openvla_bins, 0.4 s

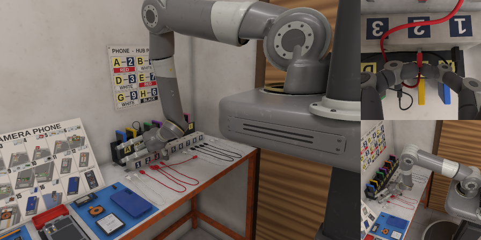R -177 136 1057, -57 41 71, -73 15 -67, 1, tips 0 -15 158, 30 126 155, 0 9 160, -30 126 156. Base. Camera 1267, -4 -96 -27

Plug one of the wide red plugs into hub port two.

126 129 130 128 128 128 0 128 128 128 128 128 128 128 128 128 128 128 128 128 128 128
